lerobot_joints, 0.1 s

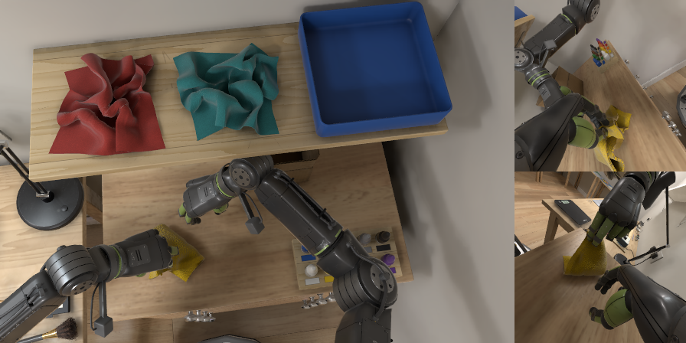R joints 57 27 -52 75 87 -80 -57, 522 -97 77, 0 0 -100, -4 100 0, 33, tips 15 23 124, 24 71 125, 6 71 125, -9 40 66, -21 40 59. L joints 58 32 -63 107 73 -68 -22, 436 16 108, 11 1 -99, -9 100 0, 1, tips 14 -39 124, 25 -53 125, 6 -57 124, -10 -43 56, -22 -42 51. Torso joints 470. Base. Camera 277 -144 1044, 31 -8 -95, -22 -98 1
{"right_j1.pos": 57.0, "right_j2.pos": 27.4, "right_j3.pos": -51.9, "right_j4.pos": 75.4, "right_j5.pos": 86.6, "right_j6.pos": -80.1, "right_j7.pos": -57.2, "right_grip.pos": 34, "right_thumb_x.pos": 14.8, "right_thumb_y.pos": 23.2, "right_thumb_z.pos": 124.3, "right_index_x.pos": 23.5, "right_index_y.pos": 70.7, "right_index_z.pos": 125.2, "right_middle_x.pos": 6.3, "right_middle_y.pos": 71.0, "right_middle_z.pos": 124.8, "right_ring_x.pos": -9.5, "right_ring_y.pos": 39.9, "right_ring_z.pos": 65.6, "right_little_x.pos": -21.0, "right_little_y.pos": 39.5, "right_little_z.pos": 59.2, "left_j1.pos": 57.8, "left_j2.pos": 32.0, "left_j3.pos": -63.1, "left_j4.pos": 107.0, "left_j5.pos": 73.0, "left_j6.pos": -67.7, "left_j7.pos": -22.3, "left_grip.pos": 1, "left_thumb_x.pos": 14.2, "left_thumb_y.pos": -39.0, "left_thumb_z.pos": 124.2, "left_index_x.pos": 24.8, "left_index_y.pos": -52.9, "left_index_z.pos": 125.5, "left_middle_x.pos": 6.4, "left_middle_y.pos": -56.9, "left_middle_z.pos": 123.9, "left_ring_x.pos": -10.0, "left_ring_y.pos": -43.0, "left_ring_z.pos": 55.9, "left_little_x.pos": -21.8, "left_little_y.pos": -41.7, "left_little_z.pos": 51.0, "t1.pos": 469.7, "forward.pos": 0.0, "left.pos": 0.0, "turn_left.pos": 0.0}

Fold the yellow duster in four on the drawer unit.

{"right_j1.pos": 56.9, "right_j2.pos": 27.5, "right_j3.pos": -51.9, "right_j4.pos": 75.4, "right_j5.pos": 86.7, "right_j6.pos": -80.1, "right_j7.pos": -57.2, "right_grip.pos": 34, "right_thumb_x.pos": 14.9, "right_thumb_y.pos": 23.0, "right_thumb_z.pos": 124.3, "right_index_x.pos": 23.5, "right_index_y.pos": 70.8, "right_index_z.pos": 125.1, "right_middle_x.pos": 6.2, "right_middle_y.pos": 71.1, "right_middle_z.pos": 124.8, "right_ring_x.pos": -9.5, "right_ring_y.pos": 40.3, "right_ring_z.pos": 65.2, "right_little_x.pos": -20.8, "right_little_y.pos": 39.5, "right_little_z.pos": 59.3, "left_j1.pos": 57.9, "left_j2.pos": 31.9, "left_j3.pos": -63.1, "left_j4.pos": 107.1, "left_j5.pos": 72.9, "left_j6.pos": -67.9, "left_j7.pos": -21.8, "left_grip.pos": 0, "left_thumb_x.pos": 18.7, "left_thumb_y.pos": -68.5, "left_thumb_z.pos": 110.2, "left_index_x.pos": 20.3, "left_index_y.pos": -39.5, "left_index_z.pos": 119.2, "left_middle_x.pos": 5.5, "left_middle_y.pos": -45.6, "left_middle_z.pos": 118.8, "left_ring_x.pos": -10.1, "left_ring_y.pos": -43.3, "left_ring_z.pos": 55.7, "left_little_x.pos": -21.1, "left_little_y.pos": -40.9, "left_little_z.pos": 51.2, "t1.pos": 469.7, "forward.pos": 0.0, "left.pos": 0.0, "turn_left.pos": 0.0}
